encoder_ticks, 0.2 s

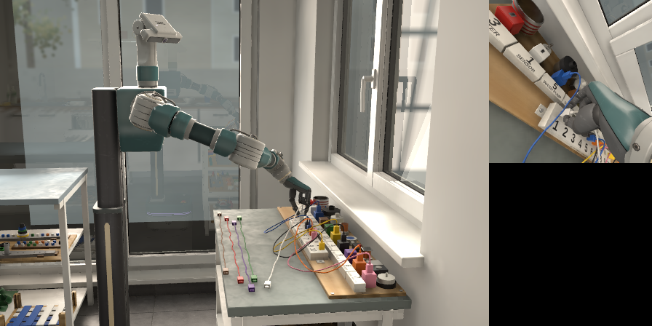R joints 70 16 -97 80 30 -78 72, 612 -4 869, 1 -30 -95, 100 1 1, 3, tips 14 35 123, 15 61 125, 7 45 63, -10 43 56, -22 42 51. Torso joints 766. Base. Camera 187 -1806 1434, 11 97 -20, 99 -11 1
2842,2227,944,2962,2392,1160,2871,3,14,35,123,15,61,125,7,45,63,-10,43,56,-22,42,51,766,0,0,2048

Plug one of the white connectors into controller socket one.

2819,2284,981,3005,2393,1237,2898,0,17,50,118,18,44,119,6,45,62,-11,43,56,-22,42,51,766,0,0,2048
